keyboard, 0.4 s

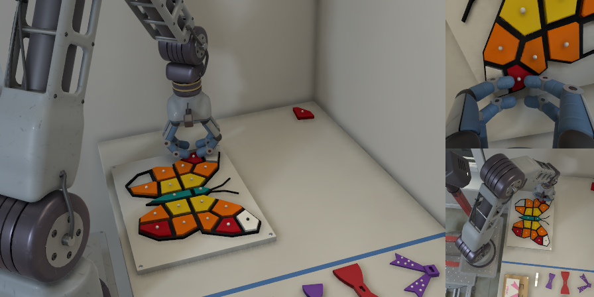R -97 647 1040, 0 100 0, -100 0 -8, 13, tips 18 -15 130, 18 14 131, -18 14 130, -18 -14 130. Base. Camera 1468, -3 52 85, 100 5 0

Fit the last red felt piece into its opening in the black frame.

> d44 r16 w32 i1 e9
